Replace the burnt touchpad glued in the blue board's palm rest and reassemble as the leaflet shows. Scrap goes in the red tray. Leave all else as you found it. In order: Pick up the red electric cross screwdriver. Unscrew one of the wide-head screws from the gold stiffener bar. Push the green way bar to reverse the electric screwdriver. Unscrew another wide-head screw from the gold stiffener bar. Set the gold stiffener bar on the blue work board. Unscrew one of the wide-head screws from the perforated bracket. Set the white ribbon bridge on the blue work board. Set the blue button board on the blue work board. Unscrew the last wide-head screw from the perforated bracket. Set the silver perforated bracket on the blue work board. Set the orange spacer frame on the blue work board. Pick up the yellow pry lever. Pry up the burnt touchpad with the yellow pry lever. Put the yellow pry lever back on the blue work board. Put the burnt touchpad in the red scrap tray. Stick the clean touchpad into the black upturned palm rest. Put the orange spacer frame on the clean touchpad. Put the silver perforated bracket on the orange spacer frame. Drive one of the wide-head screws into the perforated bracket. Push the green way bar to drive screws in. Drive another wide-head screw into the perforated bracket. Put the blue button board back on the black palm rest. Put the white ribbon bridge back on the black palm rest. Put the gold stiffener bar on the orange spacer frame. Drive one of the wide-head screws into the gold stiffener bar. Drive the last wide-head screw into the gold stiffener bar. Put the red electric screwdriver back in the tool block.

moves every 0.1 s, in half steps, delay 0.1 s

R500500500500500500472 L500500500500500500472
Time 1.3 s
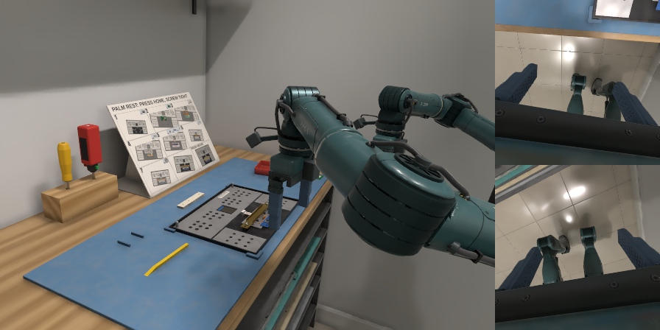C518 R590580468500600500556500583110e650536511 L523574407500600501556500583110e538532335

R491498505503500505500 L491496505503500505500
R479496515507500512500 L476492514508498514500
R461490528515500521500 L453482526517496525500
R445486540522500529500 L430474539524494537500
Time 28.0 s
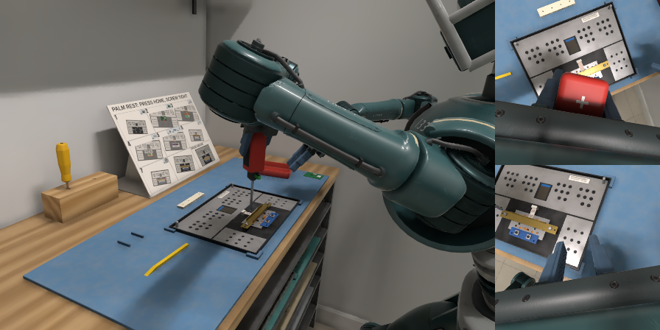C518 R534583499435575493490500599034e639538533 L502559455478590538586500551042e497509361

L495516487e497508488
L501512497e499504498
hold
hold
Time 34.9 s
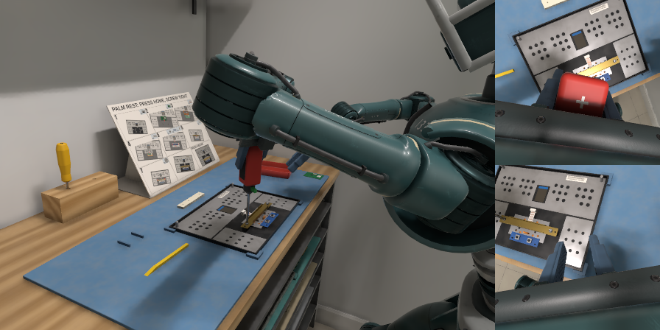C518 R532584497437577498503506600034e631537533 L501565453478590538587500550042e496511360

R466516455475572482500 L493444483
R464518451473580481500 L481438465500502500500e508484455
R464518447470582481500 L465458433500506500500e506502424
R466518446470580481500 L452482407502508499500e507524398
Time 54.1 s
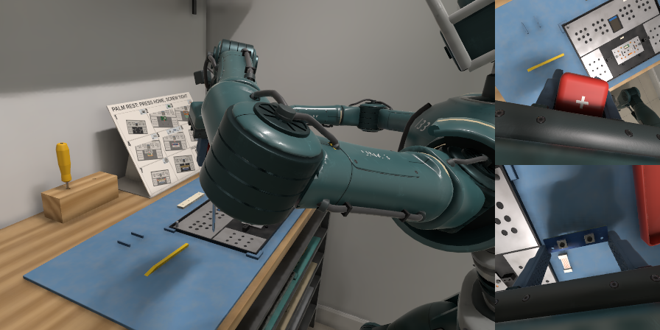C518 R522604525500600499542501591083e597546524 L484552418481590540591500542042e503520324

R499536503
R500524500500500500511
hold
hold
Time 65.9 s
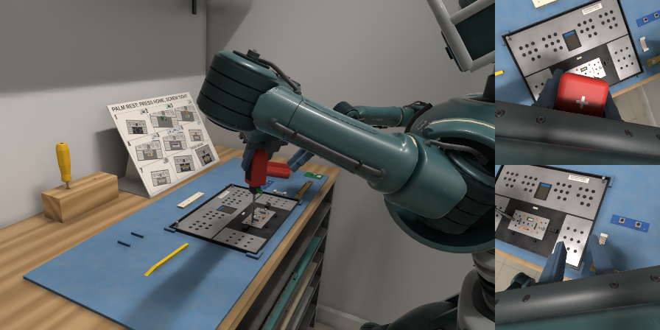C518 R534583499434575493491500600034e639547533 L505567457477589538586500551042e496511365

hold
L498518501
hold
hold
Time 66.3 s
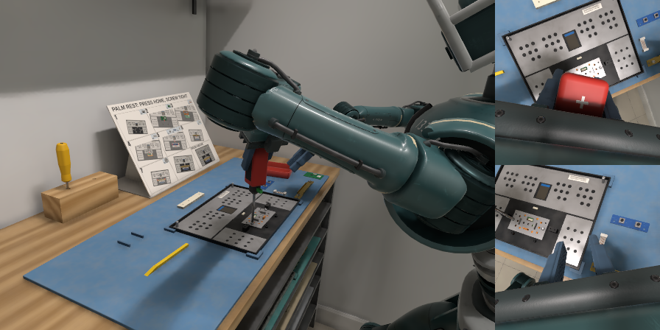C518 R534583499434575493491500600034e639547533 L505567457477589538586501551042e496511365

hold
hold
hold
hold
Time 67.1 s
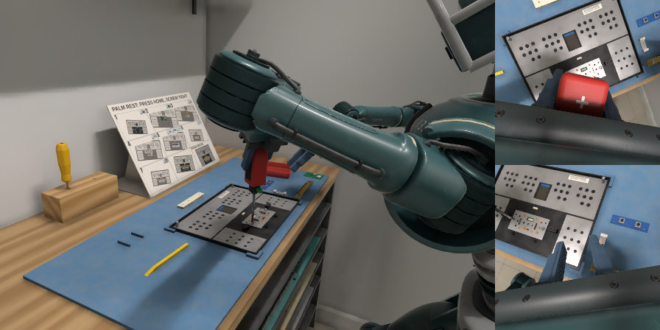C518 R534583499434575493491500600034e639546533 L505567457477589538586500551042e496511365

hold
hold
hold
hold
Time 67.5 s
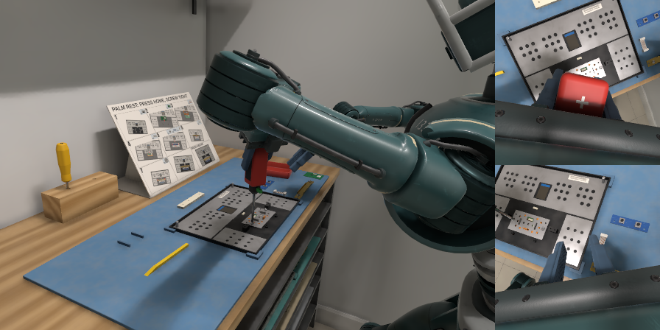C518 R534583499434575493491500600034e639546533 L505567457477589538586500551042e496511365

hold
hold
hold
hold
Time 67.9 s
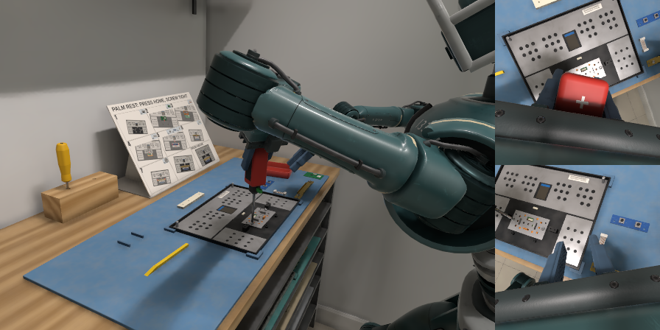C518 R534583499434575493491500600034e639546533 L505567457477589538586500551042e496511365

hold
hold
hold
hold
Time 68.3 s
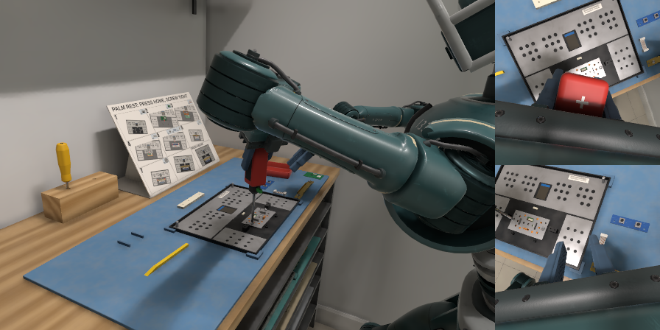C518 R534583499434575493491500600034e639546533 L505567457477589538586500551042e496511365

hold
hold
L500508500
L500496500
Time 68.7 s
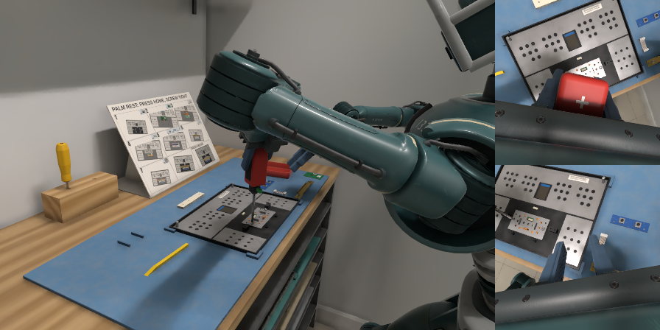C518 R534583499434575493491500600034e639546533 L505567457477589538586500551042e496511365

L500478500
L496458498e507480491
L485442486500502500500e507478477
L468438473500504500500e505486457
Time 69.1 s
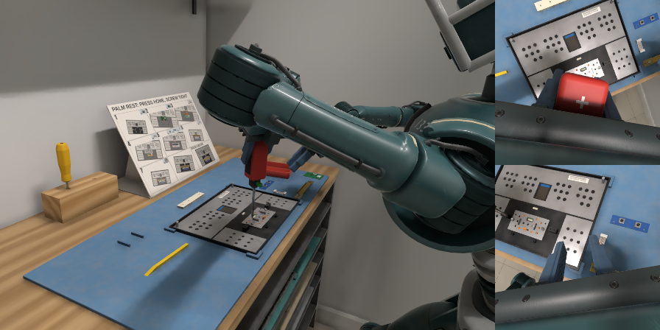C518 R534583499434575493491501600034e639546533 L503560456477590538586500550042e497508363

L440454450500506500500e499506436
L418476432500506500500e497522416
L409490424500508500500e498530415
L412492426500508500500e504530424
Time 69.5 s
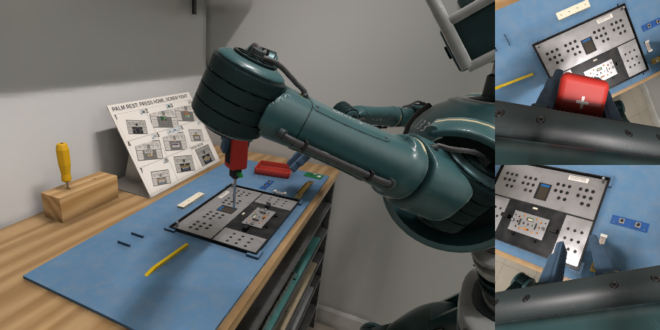C518 R534583499434575493490501600034e639546533 L488554443480590540589500546042e497512347

L429490440500506500500
L447494454498504501500
L467494471
L480496482501502502500
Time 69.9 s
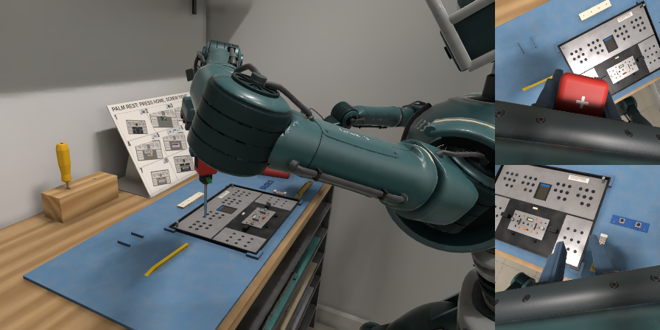C518 R534583499434575493491501600034e639546533 L476552432481590540590500543042e498516338

hold
L497498499500500500500
hold
hold
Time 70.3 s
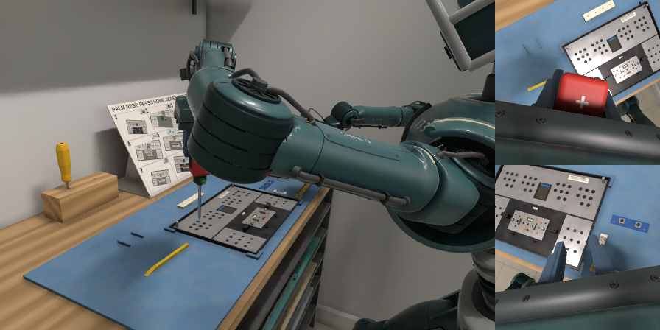C518 R534583499434575493491501600034e639546533 L474552431481590540591500542042e498516337

hold
L502498499 B500501507
B500502520
B500503535
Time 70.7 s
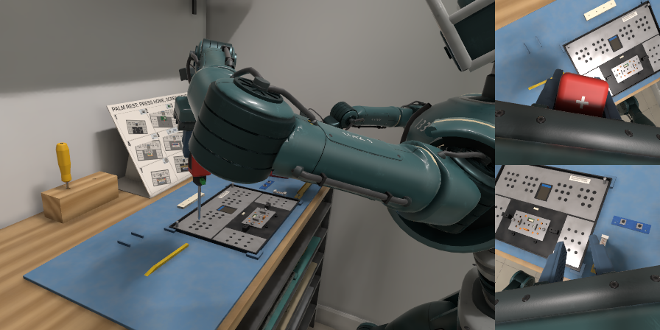C518 R533583498434575492489501599034e638546533 L474552429480590540590500544042e499516336

B500504548
B500505559
B501506567
B501506572
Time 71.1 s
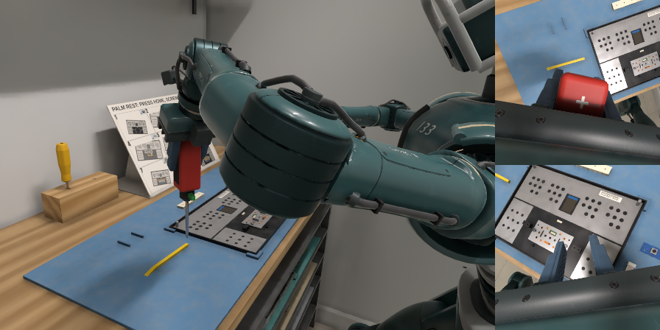C518 R518583483436575482474501597034e619546534 L470552406475590537582500557042e508516320

B500506573
B500506572
B500506567
B500505560
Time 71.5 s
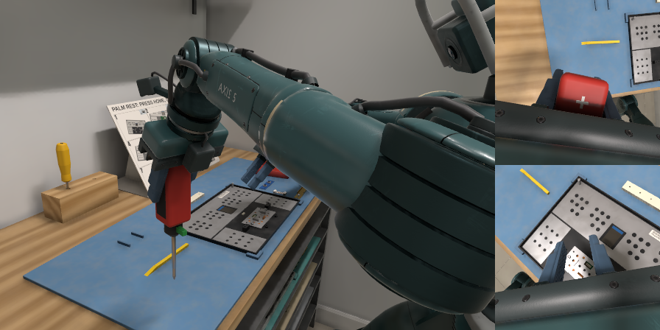C518 R501583458442575469454501589034e589546530 L471552373467589530568500573042e526516298

B500504550
B500503539
B500502524
B500501510
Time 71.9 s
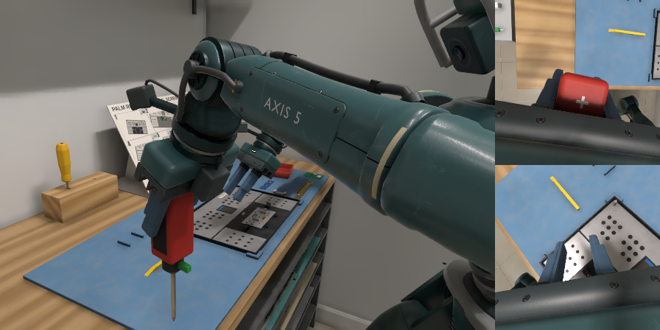C518 R493583440447575461442500581034e566546523 L475552352463589525557500582042e544516283

hold
hold
hold
hold
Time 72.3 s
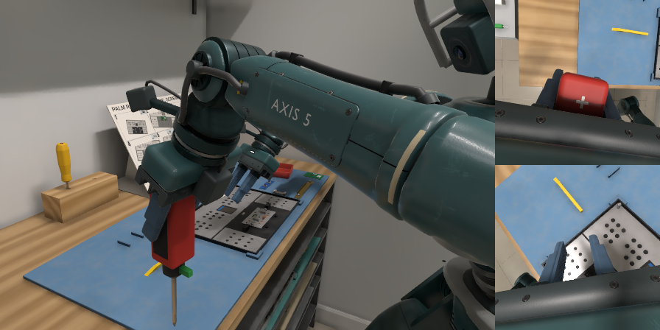C518 R493583440447575461441501581034e566546522 L476552352463590525557500582042e544516283

R506506510500512493524
R515512521501524483500
R526520536502542468500
R536528549503556459500
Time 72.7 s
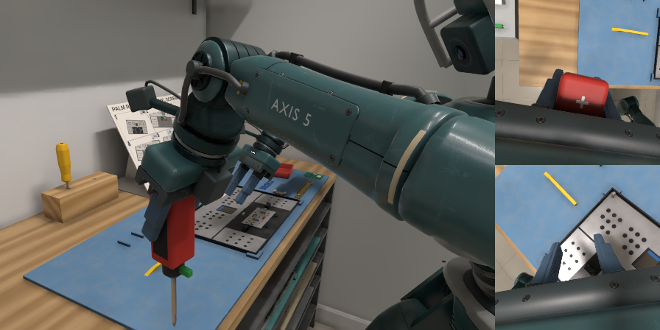C518 R496586444451582471457506590056e565546522 L476552352463590525557500582042e544516283

R544532558504566451500
R549534559505570446500
R551534558505570446500
R549534555504568449500
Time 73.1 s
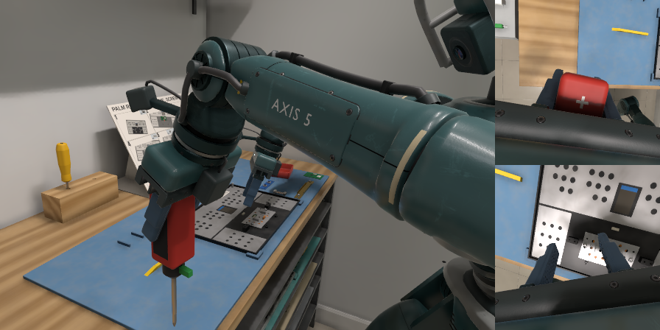C518 R504592455473596491502510599058e564545521 L476552352463590525557500582042e544516283

R541532546505556457500
R530530531504542467500
R516526516501522483500
R506522506
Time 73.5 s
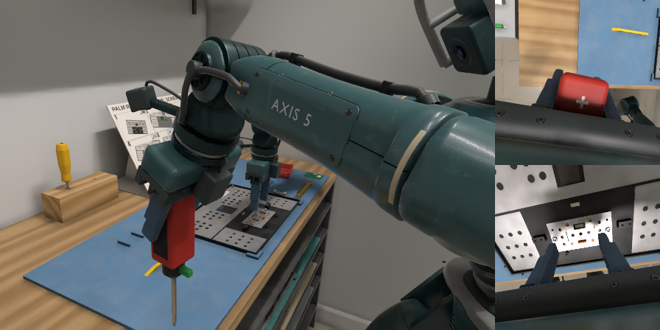C518 R512599464499600500540501591058e562546521 L476552352463590525557500582042e544516283

R503512501500500500500
R500504500500500500500
hold
R500500500
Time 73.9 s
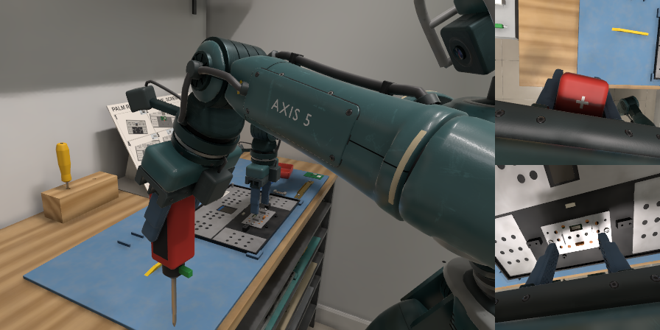C518 R512601464500600500541500591058e562547521 L476552352463590525557500582042e544516283

R500502500
R500516500
R501530502e499502498
R501532502
R501522502500500500500
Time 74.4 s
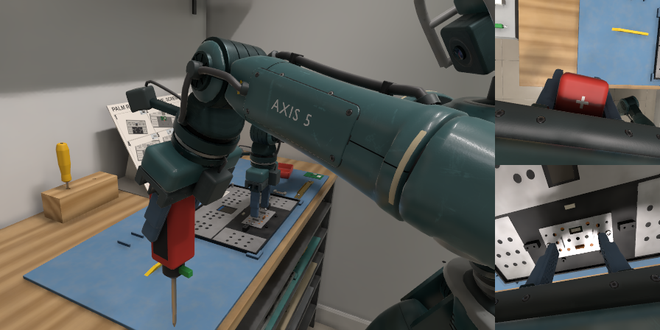C518 R512605464500600500541500591058e563548521 L476552352463590525557500582042e544516283

R500512500
hold
R500500500
R500500500500500500460
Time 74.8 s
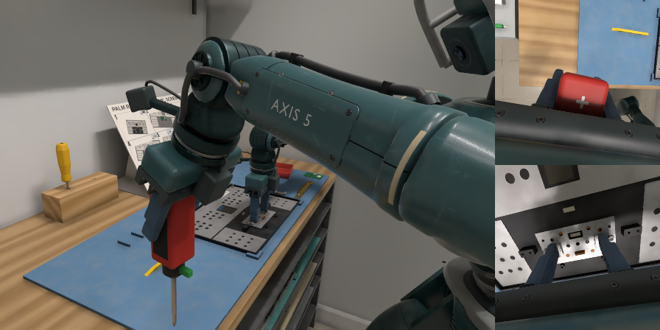C518 R512607464500600500541500591058e562549520 L476552352463590525557500582042e544516283

R500500500500500500460
R500500500500500500460
R503500501500500500490
R503498501500500500490
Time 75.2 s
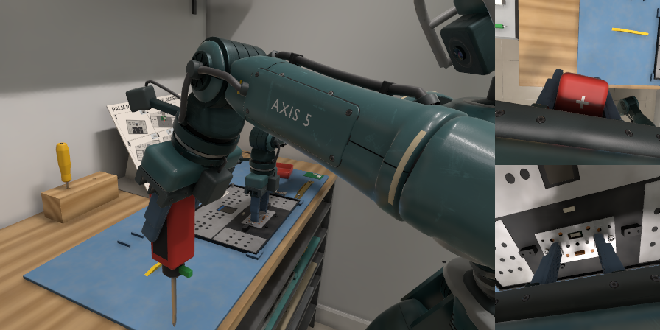C518 R512607464500600500541500591049e563549520 L476552352463590525557500582042e544516283

R500492500500500500490
R500484500
R500476500
R500466500
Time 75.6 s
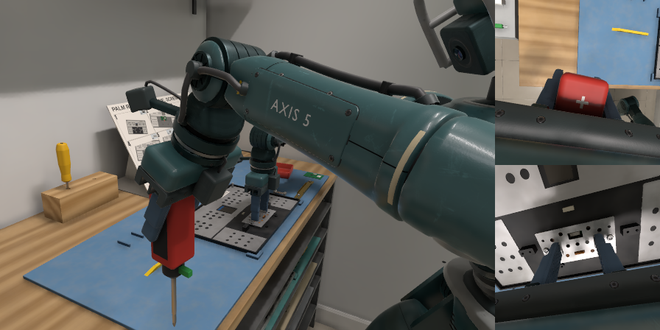C518 R512606465500600499541500591048e563548521 L476552352463590525557500582042e544516283

R502468499
R502476499
hold
R500498500
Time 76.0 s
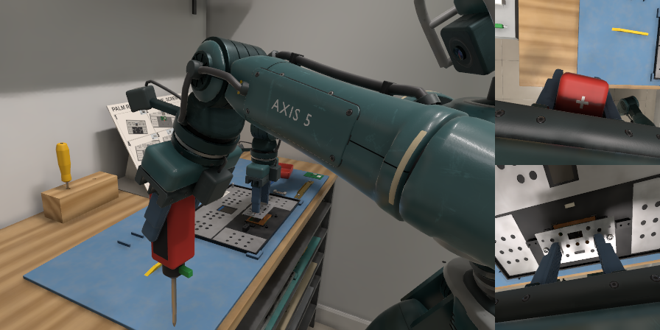C518 R512600464500600500541500591048e562546521 L476552352463590525557500582042e544516283

R500502500
hold
hold
hold
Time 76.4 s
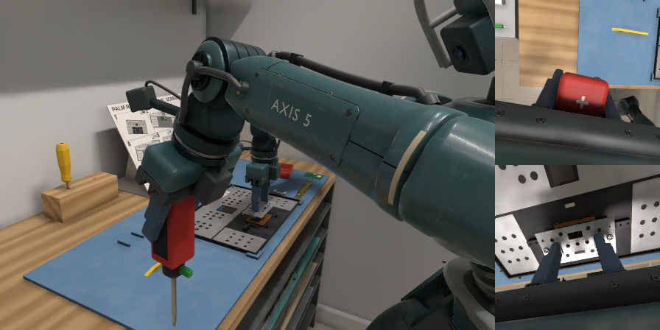C518 R512600464500600500541500591048e562546521 L476552352463590525557500582042e544516283

R500500519
R498500540
R497500569
R494498592
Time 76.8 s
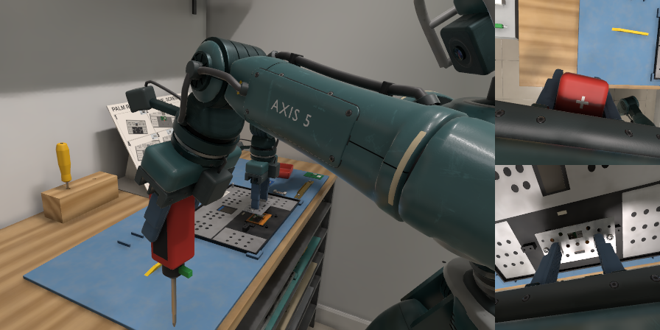C518 R512600473500600500541500591048e567546523 L476552352463590525557500582042e544516283

R494498611
R493498618
R493500622
R493500622
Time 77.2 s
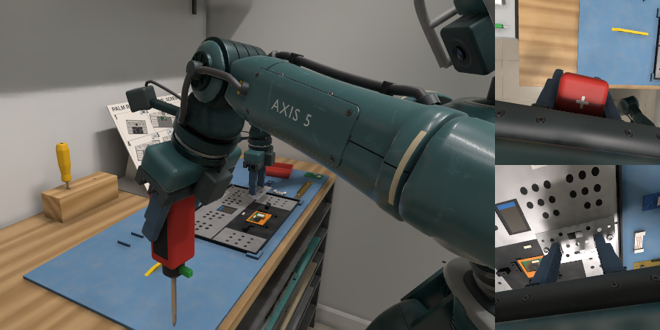C518 R509600497500600499541500591048e579544528 L476552352463589525557500582042e544516283

R494500620500500500500
R493500618
R494506615
R494516604
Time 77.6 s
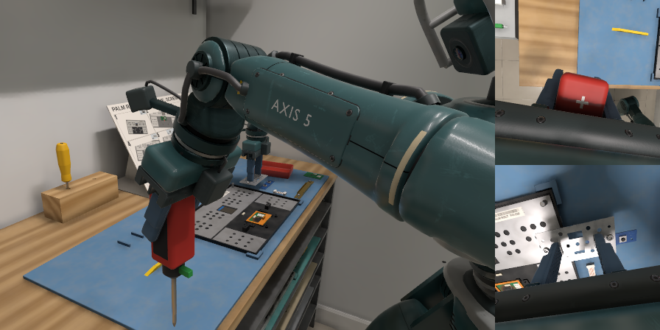C518 R508600523500600499541501591048e583543529 L476552352463590525557500582042e544516283

R496532568
R497544530e495502499
R498538508
R498522501500500500510
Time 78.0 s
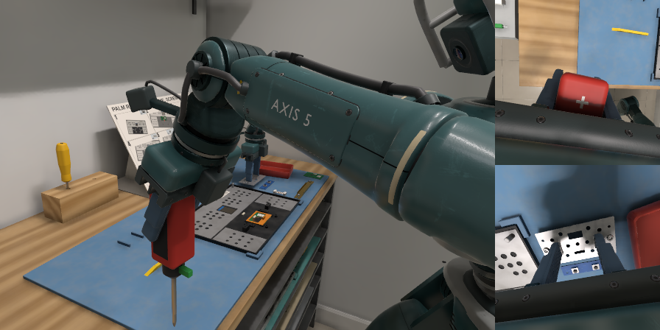C518 R507607533500600500541500591048e582544529 L476552352463590525557500582042e544516283

hold
hold
R500502500
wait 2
R500482500
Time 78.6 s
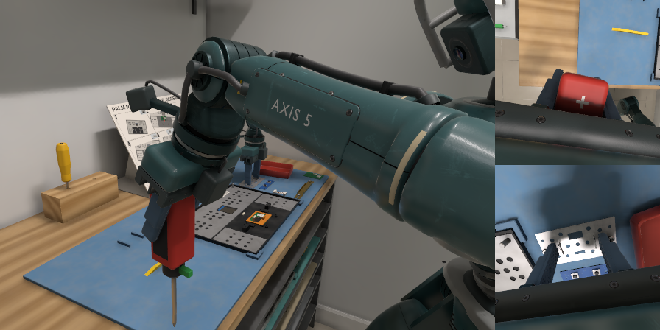C518 R507609532500600499541500591058e581544528 L476552352463590525557500582042e544516283

R501460495500500500468
R503446470
R507446440
R509464409
